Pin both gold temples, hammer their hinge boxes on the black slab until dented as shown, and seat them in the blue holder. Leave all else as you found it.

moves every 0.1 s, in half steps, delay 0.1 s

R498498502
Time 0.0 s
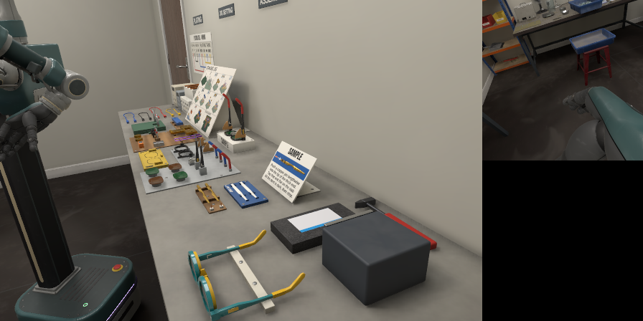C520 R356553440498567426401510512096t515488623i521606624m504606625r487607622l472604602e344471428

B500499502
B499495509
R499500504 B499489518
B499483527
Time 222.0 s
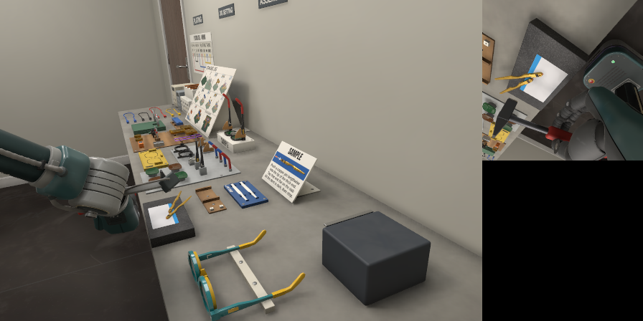C520 R434575407473503596498600496012t512531624i524556624m507559625r490543556l478542551e398494321

R504480503483482489500
R506482503474472486500
R512484504470468483500
R512488504469466481500
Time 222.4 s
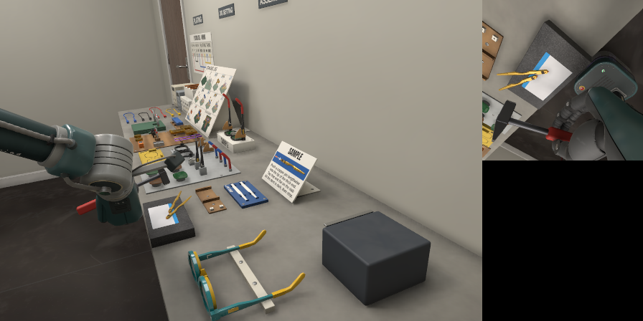C520 R435572407460519589508598483011t511531624i524556624m507559625r490543556l478542551e400491322

R509488506469466479500
R509488506471466477500
R509490506473466476500
R509492506476466474500
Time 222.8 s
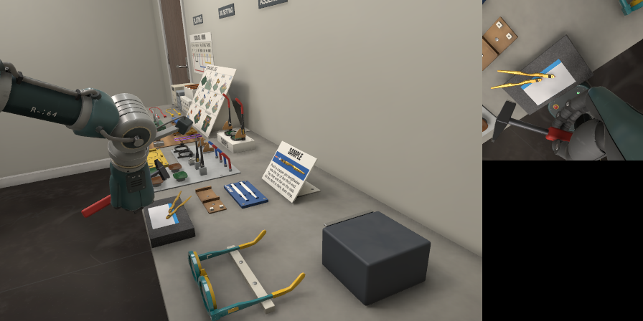C520 R437570407445544571529590467011t511531624i524556624m507559625r490543556l478542551e405490326

R507492505478466472500e522488518
R507492505478466470500
R505494507479466468500
R503496505481466469500
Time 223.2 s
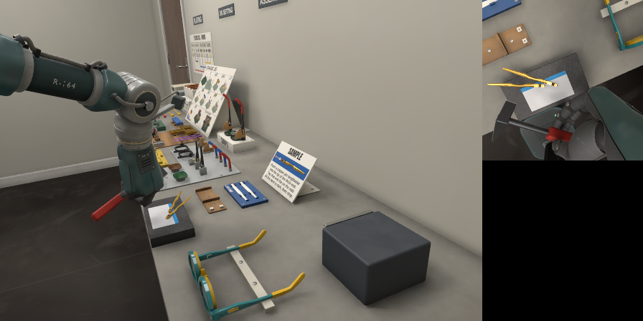C520 R440570407441566547555575463011t511531624i524556624m507559625r490543556l478542551e409488330

R505496505485466467500
R505498505489466466500
R503498505491468464500
R501500504491468464500
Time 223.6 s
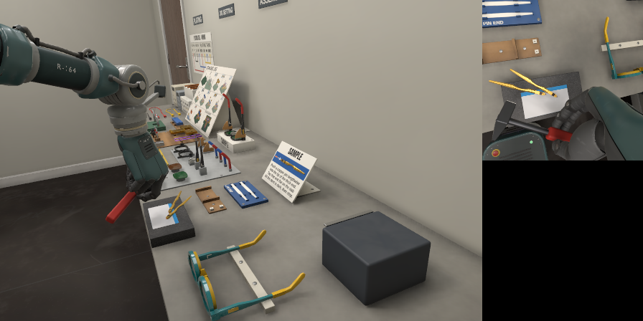C520 R441570407450583526579555473011t511531624i524555624m507559625r490543556l478542551e410488330

R501504504491466464500
R503510505495466465500
R504516503500468464500
R502524500502468464500
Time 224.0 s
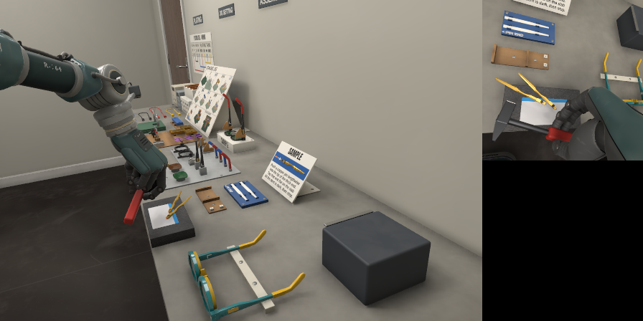C520 R443572407469594512594532492011t511531624i524555624m507559625r490543556l478542551e408489329

R502526500504466464500
R502526500504468464500
R502520500503472470500
R500516502504478476500t502523492i498491496
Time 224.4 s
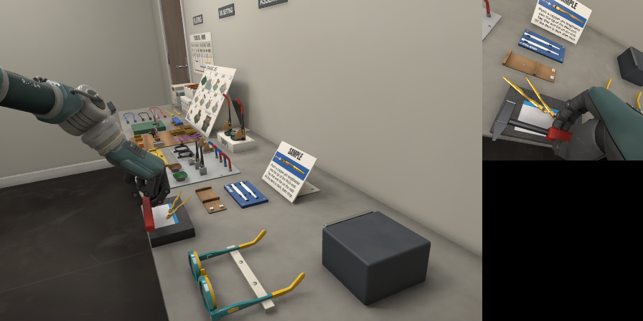C520 R445578407491599509599507515012t511531624i524555624m507559625r490543556l478542551e405492326

hold
hold
R500498502500500498500
hold
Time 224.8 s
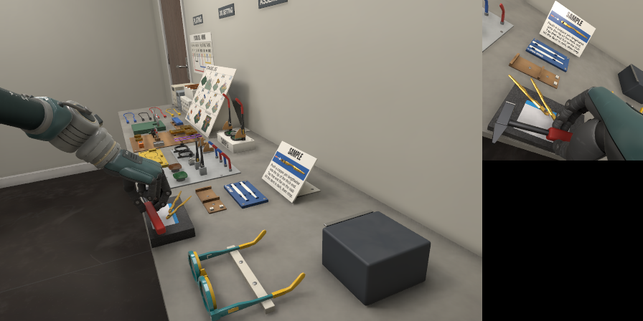C520 R445580407498600510597499523011t510531624i524555624m507559625r490543556l478542551e404492325

hold
R498504500502504500500
R500512500504508503500
R500520500506510503500
